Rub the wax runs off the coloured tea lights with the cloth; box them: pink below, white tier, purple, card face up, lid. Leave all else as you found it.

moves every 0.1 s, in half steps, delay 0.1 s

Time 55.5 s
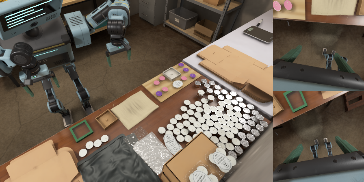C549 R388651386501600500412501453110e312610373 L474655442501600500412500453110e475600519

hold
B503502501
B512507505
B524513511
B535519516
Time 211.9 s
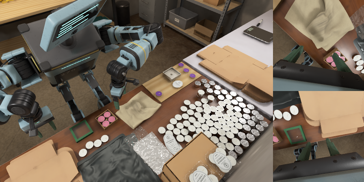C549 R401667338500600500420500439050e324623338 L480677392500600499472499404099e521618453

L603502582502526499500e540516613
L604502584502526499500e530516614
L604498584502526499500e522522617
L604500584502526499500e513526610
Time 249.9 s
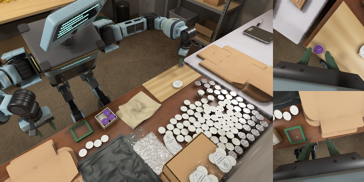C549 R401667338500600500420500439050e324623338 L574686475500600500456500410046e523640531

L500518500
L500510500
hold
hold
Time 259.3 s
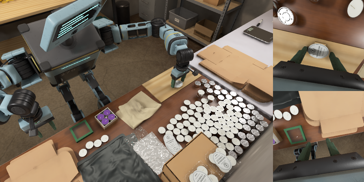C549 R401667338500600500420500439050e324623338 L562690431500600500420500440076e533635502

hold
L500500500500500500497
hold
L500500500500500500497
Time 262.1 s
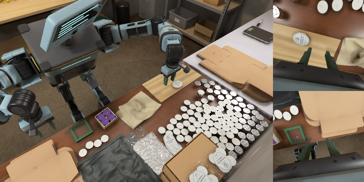C549 R401667338500600500420500439050e324623338 L545675420500600500421500438043e533628495

L500500500500500500497
hold
L500500500500500500497
hold
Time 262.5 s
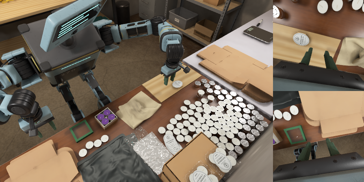C549 R401667338500600500420500439050e324623338 L545675420500600500421500438037e533628495

L500500500500500500497
hold
L500500500500500500497
hold
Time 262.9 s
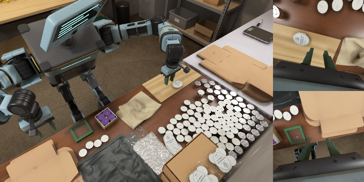C549 R401667338500600500420500439050e324623338 L545675420500600500421500438031e533628495

L500500500500500500497
hold
L500500500500500500497
hold
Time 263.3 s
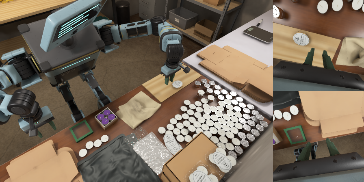C549 R401667338500600500420500439050e324623338 L545675420500600500421500438025e533628495

L500500500500500500497
hold
L500500500500500500497
hold
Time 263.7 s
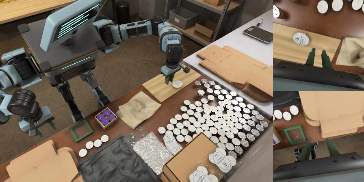C549 R401667338500600500420500439050e324623338 L545675420500600500421500438019e533628495

L500500500500500500497
hold
L500500500500500500497
hold
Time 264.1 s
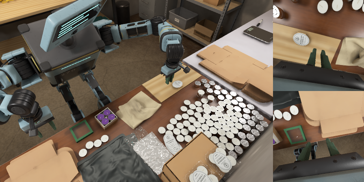C549 R401667338500600500420500439050e324623338 L545675420500600500421500438013e533628495

L500500500500500500497
hold
L500500500500500500497
hold
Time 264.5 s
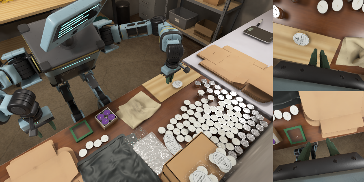C549 R401667338500600500420500439050e324623338 L545675420500600500421500438005e533628495

L500500500500500500540
L509506507500500500540
L525516518500502500540
L548530530500502500540
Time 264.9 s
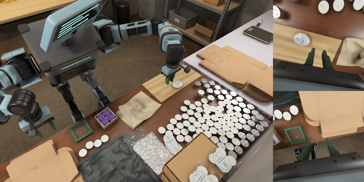C549 R401667338500600500420500439050e324623338 L546676421500600500421500439032e533629496

L567542543500502500540
L565542544500502500529
L548532531
L527516517
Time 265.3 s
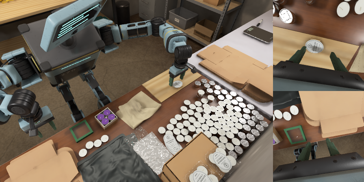C549 R401667338500600500420500439050e324623338 L559684429500600500420500440082e533633501

L509506507500500500500
hold
L500500500
hold
L500506500
L502518499e501498497
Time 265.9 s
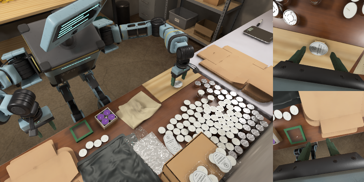C549 R401667338500600500420500439050e324623338 L562686431500600500420500440082e533634502

L502524499500498500500
L499520498
L498516501
hold
